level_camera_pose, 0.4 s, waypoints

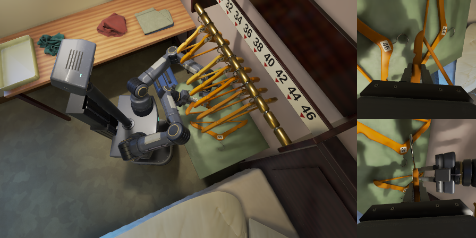R 56 1038 468, 80 60 -1, 56 -75 36, 14. L 137 1089 477, -1 91 -41, 3 -41 -91, 23. Base. Camera 1966, -4 95 32, 100 4 0
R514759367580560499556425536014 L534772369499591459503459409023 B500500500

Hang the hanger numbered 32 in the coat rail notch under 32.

R514760367580560499556426536000 L534772369499591459503459409050
